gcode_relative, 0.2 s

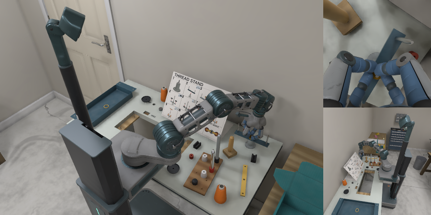R 587 -339 84, -6 13 -99, 97 -23 -8, 17, tips 0 -12 149, 5 0 146, 0 24 157, -25 0 157. Base. Camera -483 -707 1206, 56 52 -65, 64 -76 -7

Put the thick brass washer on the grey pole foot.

G91 G1 X0.3 Y0.4 Z0.4 A0.0 B0.0 C0.0 S0.0
M100 (thumb) 0.0 -14.9 8.8
M100 (index) 17.8 0.0 14.0
M100 (middle) 0.0 18.1 14.9
M100 (ring) -18.0 0.0 15.0
